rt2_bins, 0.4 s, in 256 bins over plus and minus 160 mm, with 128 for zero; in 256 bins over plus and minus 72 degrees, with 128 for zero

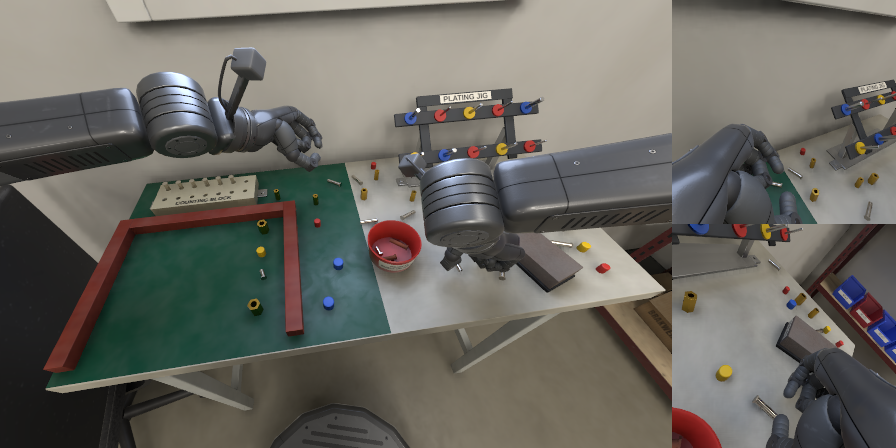R 421 -170 24, 0 0 -100, 50 -87 0, 9, tips 17 30 106, 18 65 108, 7 43 74, -10 40 66, -22 39 59. L 542 87 137, 8 -68 -73, -100 -5 -6, 11, tips 17 -28 106, 17 -65 108, 6 -43 74, -10 -40 66, -22 -39 60. Base. Camera 161 11 407, 64 9 -76, 12 -99 -2

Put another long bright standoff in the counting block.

0 128 128 117 128 128 132 230 128 128 128 128 128 128 128 128 128 128 128 128 128 128 128 128 128 128 128 128 128 225 128 128 128 128 128 128 128 128 128 128 128 128 128 128 128 128 128 128
